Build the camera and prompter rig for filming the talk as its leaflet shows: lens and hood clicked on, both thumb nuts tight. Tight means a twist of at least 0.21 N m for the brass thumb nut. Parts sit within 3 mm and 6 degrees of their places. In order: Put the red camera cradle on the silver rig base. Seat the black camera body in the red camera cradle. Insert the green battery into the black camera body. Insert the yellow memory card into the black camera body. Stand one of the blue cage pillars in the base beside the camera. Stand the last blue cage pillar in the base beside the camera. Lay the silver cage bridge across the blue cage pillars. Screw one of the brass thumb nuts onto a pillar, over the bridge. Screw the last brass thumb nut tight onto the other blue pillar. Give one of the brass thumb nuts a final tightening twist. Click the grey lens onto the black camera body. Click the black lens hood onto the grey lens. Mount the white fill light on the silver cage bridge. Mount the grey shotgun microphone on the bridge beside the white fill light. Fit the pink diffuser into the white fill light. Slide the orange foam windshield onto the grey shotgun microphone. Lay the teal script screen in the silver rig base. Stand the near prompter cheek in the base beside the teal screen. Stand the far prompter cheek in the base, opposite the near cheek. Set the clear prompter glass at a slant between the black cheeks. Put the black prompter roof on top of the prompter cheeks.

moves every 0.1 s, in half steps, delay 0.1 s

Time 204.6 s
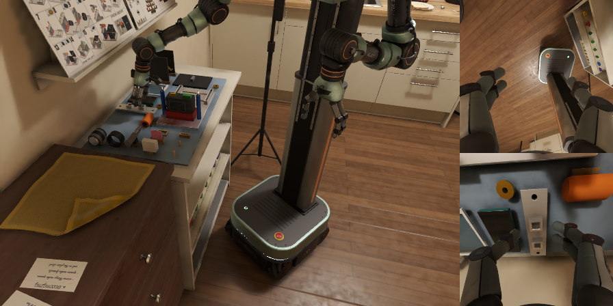C539 R411681553482598504481500402051t500465646i512533647m488534647e488591582 L573634448500600500434500575100t500560646i512442647m488442647e635595493

R490530501501498503500t500504500i500495500m500496500
R496526503t500505500i500494500m500495500
R499520502t500505500i500494500m500495500
R502510501t500505500i500494499m500495500
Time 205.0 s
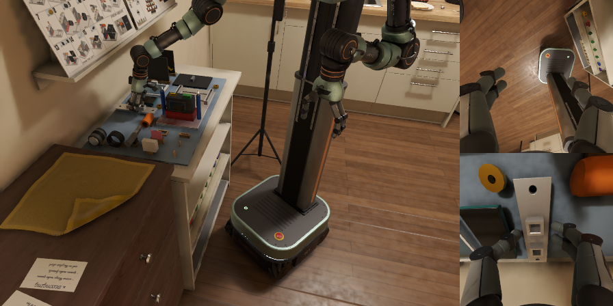C539 R407689554481598504482501402044t500469646i512529647m488530647e482589573 L573634448500600500434500575100t500560646i512442647m488442647e636595493

Rt500501500i500497500m500495500
Ri500499500m500498500
Rt500514496i500489497m500490497
Rt500528490i500478493m500481494
R502496501t500537483i500471489m500473490
R502488501m500473490
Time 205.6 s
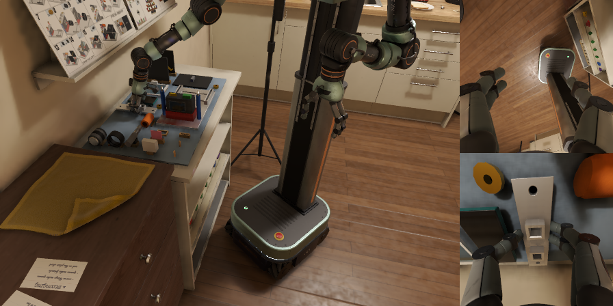C539 R407690554481598504482501402038t500472645i512527647m488527646e482589573 L573634448500600500434500575100t500560646i512442647m488442647e636595493

R500480500i500470489m500472490
R500478500
R503482499
R503488499
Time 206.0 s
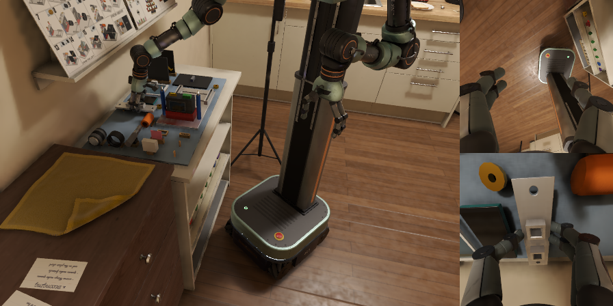C539 R407687554481598504482501402037t500473645i512527647m488527646e483589575 L573633448500600500434500575100t500560646i512442647m488442647e636595493

R502492501
hold
hold
R513488514
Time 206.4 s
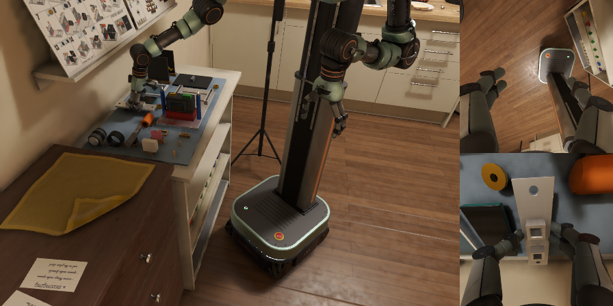C539 R407686554481598504482501402037t500473645i512527647m488527646e484590576 L573634448500600500434500575100t500560646i512442647m488442647e636595493

R525476530
R539464545
R550452554
R560444557
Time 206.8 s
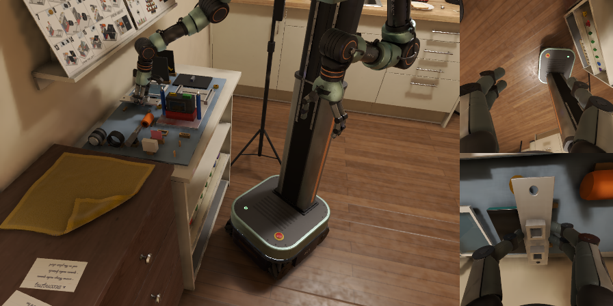C539 R413681561481598504482501402037t500473645i512527647m488527646e489591587 L573634448500600500434500575100t500560646i512442647m488442647e636595493

R564436554
R567430540
R570424523497502501500
R568422493
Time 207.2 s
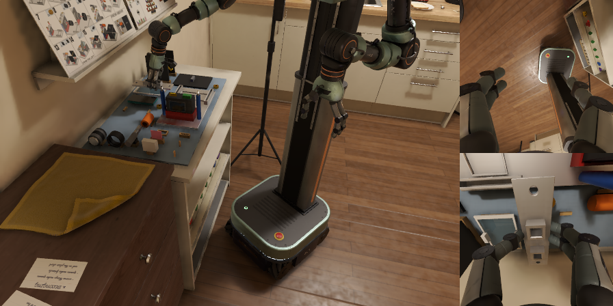C539 R427667571480598504482500402037t500473645i512527647m488527646e498585611 L573633449500600500434500575100t500560646i512442647m488442647e635595493

R565422463500500500500
R558434438
R554446425500500500500
R555464414
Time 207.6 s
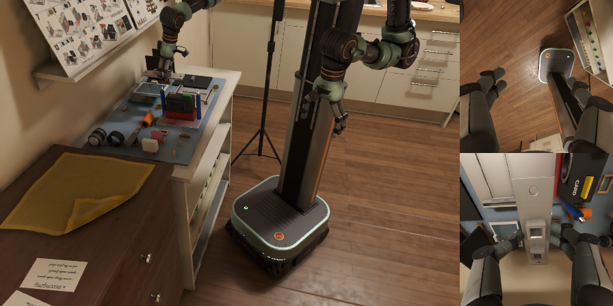C539 R440652563480598504482500402037t500473645i512527647m488527646e501578621 L573633449500600500434500575100t500560646i512442647m488442647e635595493

R561480413
R564500423
R564512435
R551516458
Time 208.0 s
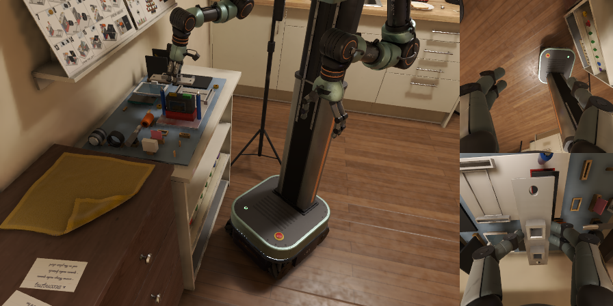C539 R453650546480598504481500402037t500473645i512527647m488527646e514593606 L573634448500600500434500575100t500560646i512442647m488442647e635595493

R534514476
R517508491
R505502498
hold
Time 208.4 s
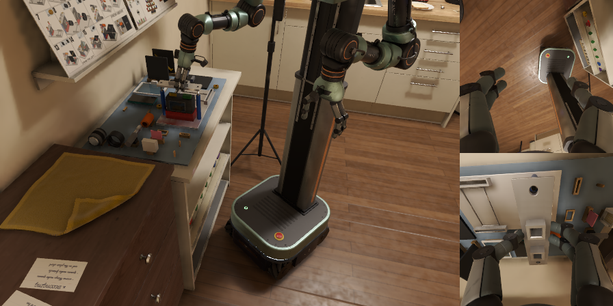C539 R459653541480598504481500402037t500473645i512527647m488527646e525598596 L573634448500600500434500575100t500560646i512442647m488442647e635595493

hold
hold
R502506501497500501500
R502516501496498503500
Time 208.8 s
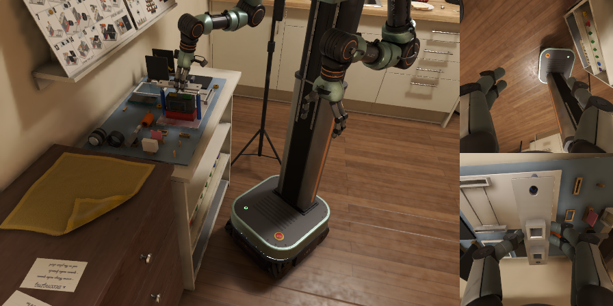C539 R459653541480598503482499402037t500473645i512527647m488527646e525598596 L573634448500600500434500575100t500560646i512442647m488442647e635595493

R502524501
R502526501
R502522501
R502518501
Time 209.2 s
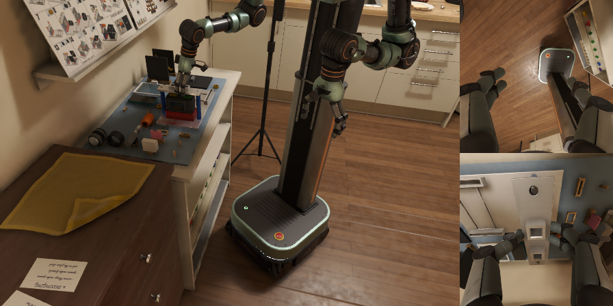C539 R459658541479598502482498402037t500473645i512527647m488527646e527598596 L573633448500600500434500575100t500560646i512442647m488442647e635595493

R500508500
hold
R502500501
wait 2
Rt500518494i500484496m500485496
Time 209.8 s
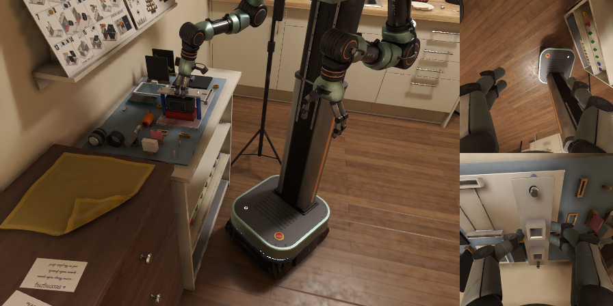C539 R459660541479598502482498402038t500472645i512527647m488527646e527598596 L573634448500600500434500575100t500560646i512442647m488442647e635595493

R500498500t500499500i500499500m500499500
Rt500499500i500501500m500501500
Rt500498500i500503500m500503500
Rt500498500i500504500m500504500
R502496501t500496500i500505500m500505500
R503478502t500496500m500503500
R503458502t500504501i500495500m500495500
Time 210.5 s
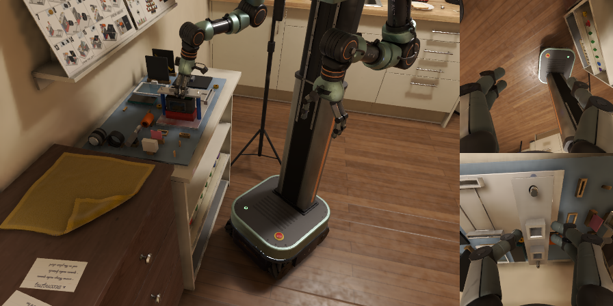C539 R459660541479598502482498402048t500467645i512532647m488532647e527598596 L573634448500600500434500575100t500560646i512442647m488442647e635595493

R495442502t500504501i500494500m500495500
R480438507499500497500t500505501m500495500
R445448517499500493500t500504499i500497499m500497499
R415470528499500490500t500510497i500492498m500492498
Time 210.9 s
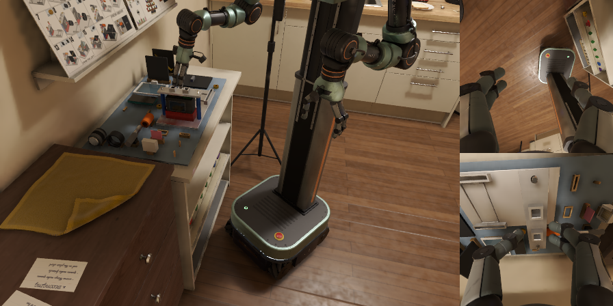C539 R454647542481598502483498402039t500472646i512527647m488527647e516595602 L574634448500600500434500575100t500560646i512442647m488442647e635595493

R398496539500500488500t500501500i500499500m500499500
R399520544498500487500
R413542549498502487500
R431560553497502489500
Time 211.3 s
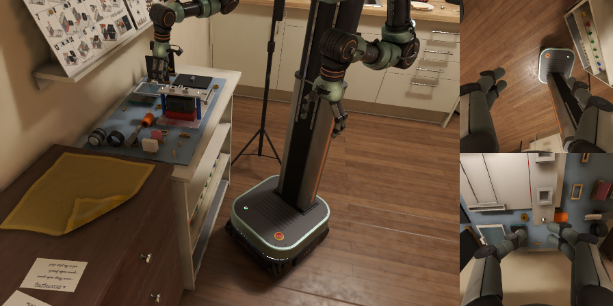C539 R435649550489599501482499402034t500474645i512525647m488525646e499588606 L573633449500600500434500575100t500560646i512442647m488442647e636595493

R453578551499500490500t500499500i500501500
R473590544499500490500
R496598532499500493500
R509594521498500495500
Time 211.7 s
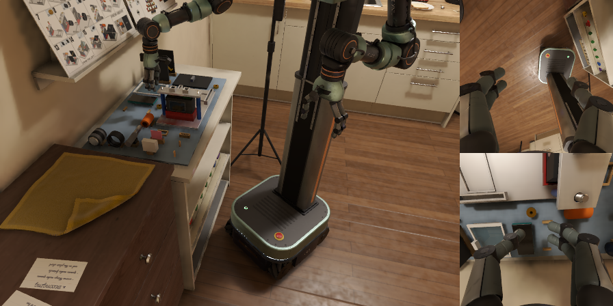C539 R426667560498600499481499402037t500473646i512526647m488526646e492587602 L573633448500600500434500575100t500560646i512442647m488442647e636595493

R515570511
R514540503500498500500
R511520501
R504504500502500501500
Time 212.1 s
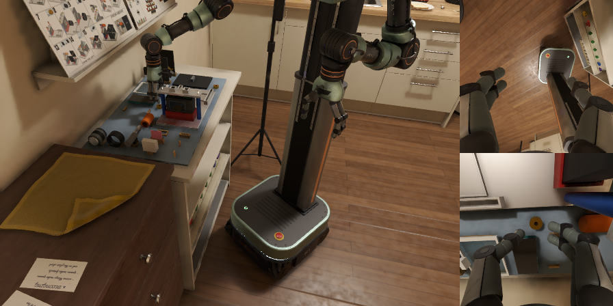C539 R428680562500600499482499402037t500473646i512526647m488526646e493590596 L573634448500600500434500575100t500560646i512442647m488442647e635595493

hold
hold
hold
R503512502
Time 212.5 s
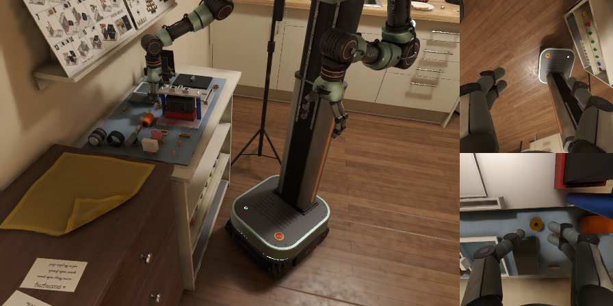C539 R428681562500600500482500402037t500473646i512526647m488526646e494591595 L573634448500600500434500575100t500560646i512442647m488442647e635595493

R503528504
R501534503
R500530500t500505500i500496500m500496500
R503528499i500495500m500495500
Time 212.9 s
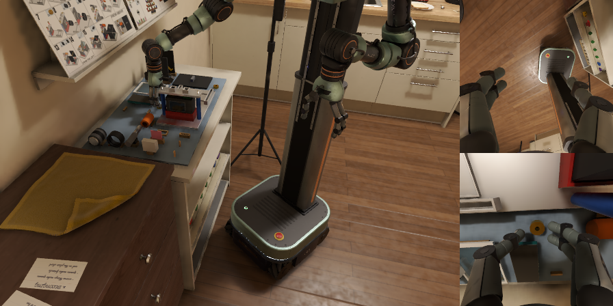C539 R428687562500600500482500402037t500473646i512526647m488526646e493592592 L573633448500600500434500575100t500560646i512442647m488442647e635595493

R502520501t500505500i500495500
R503510502t500505500i500495500m500495500
Rt500504500i500495500m500495500
R503500499t500507498i500495499m500495499
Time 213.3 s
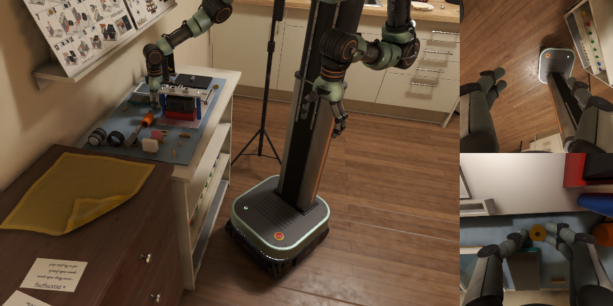C539 R428690562500600500482500402025t500479646i512520647m488520646e492592589 L573634448500600500434500575100t500560646i512442647m488442647e635595493

Rt500519492i500485495m500486495
Rt500516494i500488496m500489496
R502498501i500488496
R502490501t500512495m500491497
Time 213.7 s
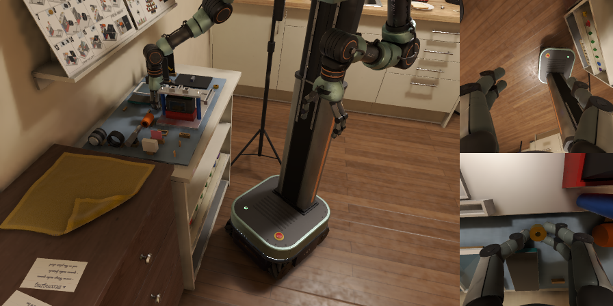C539 R428691562500600500482500402018t500483645i512518646m488517646e492592588 L573634448500600500434500575100t500560646i512442647m488442647e635595493

R502482501t500510497i500490497m500493498
R502480501t500507498i500492498m500495499
R502482501
Ri500493498
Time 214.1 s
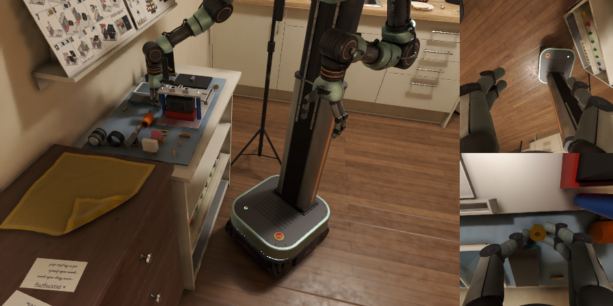C539 R428688562500600500482500402019t500482645i512519647m488517646e493592590 L573634448500600500434500575100t500560646i512442647m488442647e635595493

R500494500m500495499
Rt500506498i500494498m500496499
hold
R503494504500498500500t500505498i500495498m500497498
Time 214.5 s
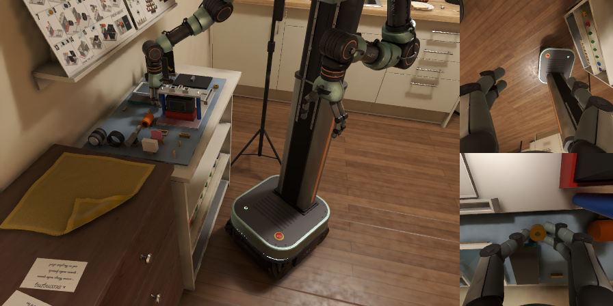C539 R428687562500600500482500402019t500482645i512519647m488518646e493592591 L573634448500600500434500575100t500560646i512442647m488442647e635595493

R505482512500486500500m500497499
R506464522500468500500
R509444528500444500500t500506498i500494498m500496499
R510430531500422500500t500507497i500493498m500495498
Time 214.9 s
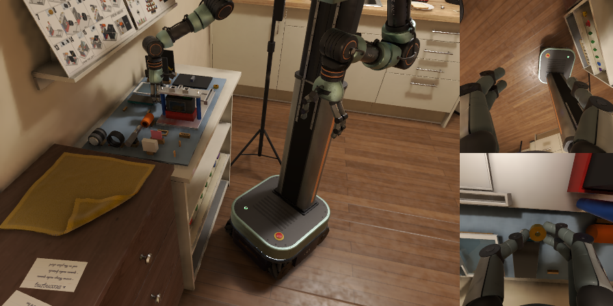C539 R428682565500600500498500400020t500481645i512519646m488518646e494591596 L573634448500600500434500575100t500560646i512442647m488442647e635595493

R512424523501410498500t500508497m500494498
R513424510501406498500t500509497i500492498
R512426495501404498500t500511496i500490497m500492498
R513430485499404497500t500512495i500489496m500491497
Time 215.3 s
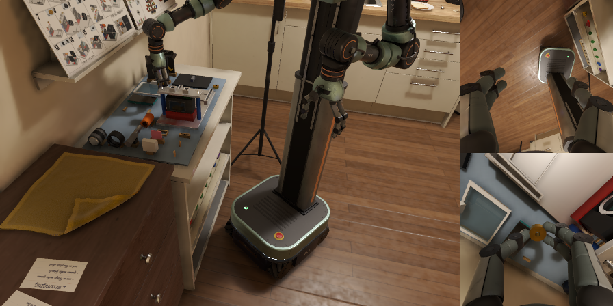C539 R431666569500600500561500421019t500482645i512519646m488517646e494584610 L573633449500600500434500575100t500560646i512442647m488442647e635595493

R513434473499404497500t500512496
R513440464501404498500t500511496m500493497
R512450450500406500500i500490497
R514462439498408499500m500493498
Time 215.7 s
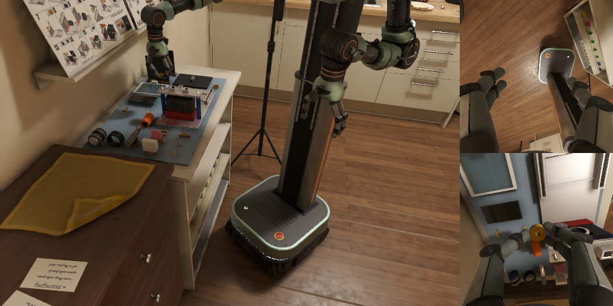C539 R433653563500600501598500480018t500482645i512518646m488517646e492580614 L573633449500600500434500575100t500560646i512442647m488442647e635595493

R515482428499412497500
R513500427501422498500
R511508440500442500500
R508510461500464500500t500510497i500491497m500493498
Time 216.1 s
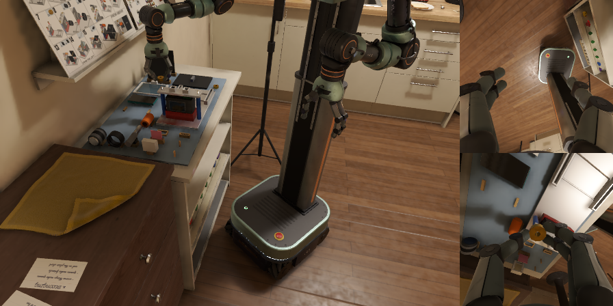C539 R436651547501600501590499543019t500482645i512518646m488517646e494590599 L573634448500600500434500575100t500560646i512442647m488442647e635595493

R504506484500484500500t500508497i500492497m500495498
Rt500506498i500494498m500496499
Rm500497499
hold
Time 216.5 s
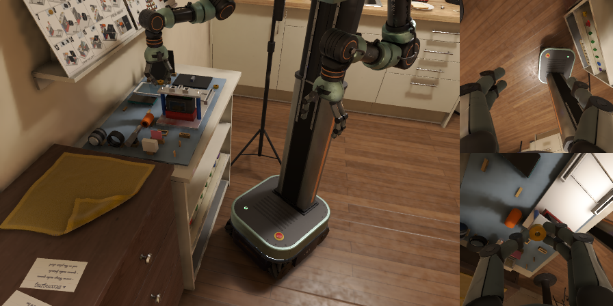C539 R436652545501600501587498550019t500482645i512518646m488517646e495591596 L573634448500600500434500575100t500560646i512442647m488442647e635595493

hold
hold
R505508498
R505516498498500499500
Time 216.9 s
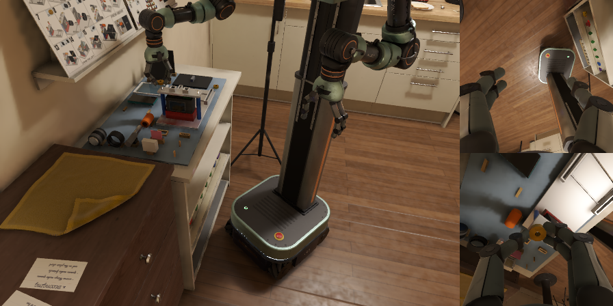C539 R436652545501600501587498549019t500482645i512519646m488517646e495591597 L573634448500600500434500575100t500560646i512442647m488442647e635595493

R504520500
R502516501
R502510501
hold
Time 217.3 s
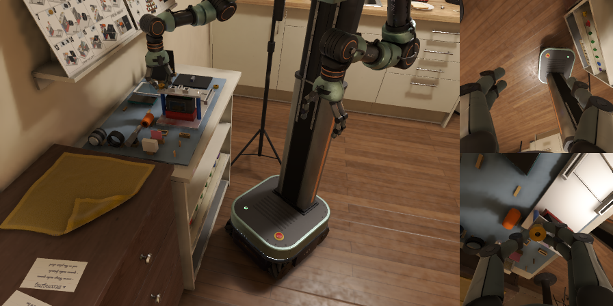C539 R437656544502600500587498549019t500482645i512519646m488517646e496592595 L573633448500600500434500575100t500560646i512442647m488442647e635595493

Rt500508498i500492498m500494498
Rt500509497i500491497m500493498
Rt500511496i500490497
Rt500510496
R503502502500504500500t500510497i500491497
R502502501500524500500t500509497
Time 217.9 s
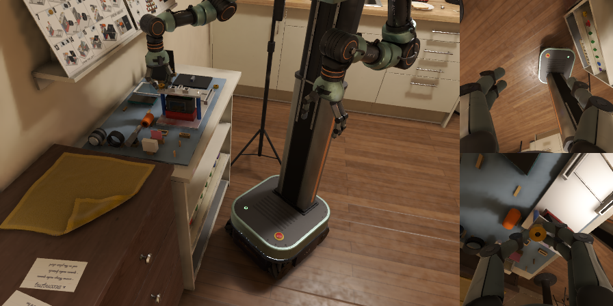C539 R437656544502600500587499549019t500482645i512518646m488517646e496592595 L573634448500600500434500575100t500560646i512442647m488442647e635595493

R501502503500550500500
R503502504500580500500
R503502504500604500500
R503502504500618500500
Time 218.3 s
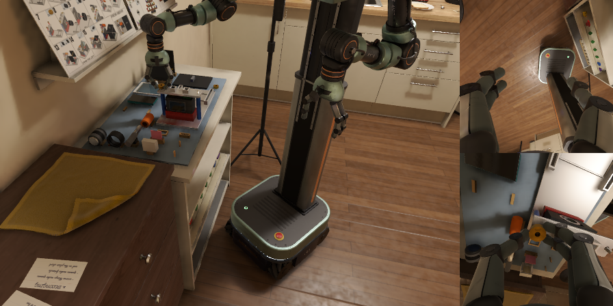C539 R436656544501600500600499507019t500482645i512518646m488517646e496592596 L573634448500600500434500575100t500560646i512442647m488442647e635595493

R503502504500618500500
R503502504500620500500m500494498
R504502505498620499500i500492498
R504502505498616499500
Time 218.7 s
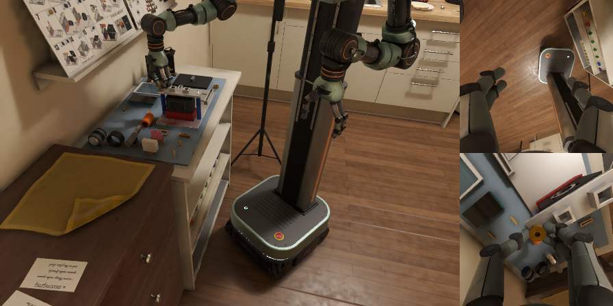C539 R436656545500600499570499429019t500482645i512518646m488517646e497591597 L573634448500600500434500575100t500560646i512442647m488442647e635595493

R505502503499620497500
R505502503501620498500
R506502501500620500500
R506502501500616500500
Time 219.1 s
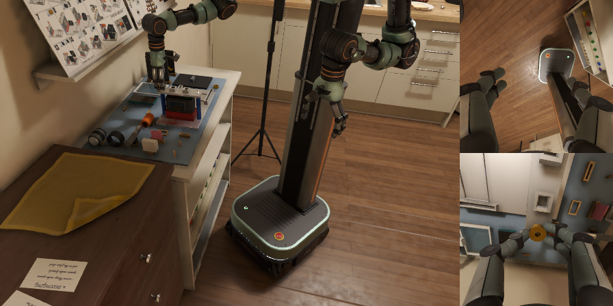C539 R437656545499600498491498400019t500482645i512518646m488517646e497591598 L573634448500600500434500575100t500560646i512442647m488442647e635595493

R504502500498616499500
R504502500500618500500
R505502498500618500500
R504502497500618500500
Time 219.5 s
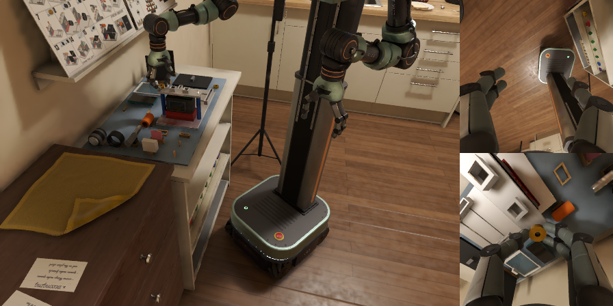C539 R437656545498600499413498451019t500482645i512518646m488517646e498592598 L573633448500600500434500575100t500560646i512442647m488442647e635595493

R504502497498618499500
R504502497498618499500
R501502498500618500500
R501502498500618500500
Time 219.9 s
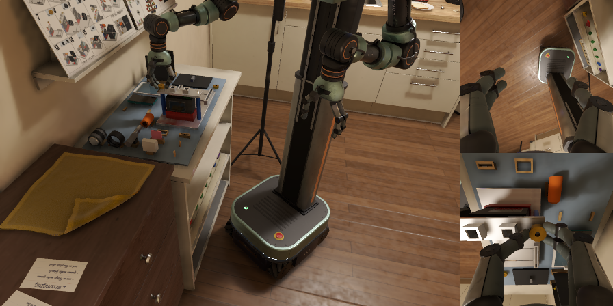C539 R438656545498600500403498523019t500482645i512518646m488517646e498592597 L573633448500600500434500575100t500560646i512442647m488442647e635595493

R501502498500620500500
R501502498500618500500
R501502498500620500500
R500502500498618499500
